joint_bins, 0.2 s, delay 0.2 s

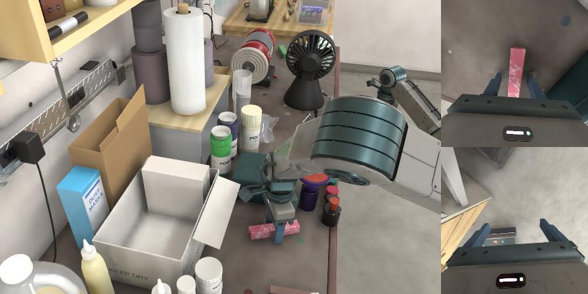R joints 48 0 68 0 -116 0, 724 -239 854, 0 0 -100, 0 -100 0, 110. L joints -35 129 113 110 -44 97, 468 465 917, -1 1 -100, 94 -34 -1, 55. Torso joints 685. Camera 0 899 1656, 69 -40 -61, -50 -86 0

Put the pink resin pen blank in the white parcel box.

128 128 128 128 128 128 255 128 128 128 127 129 129 21 128
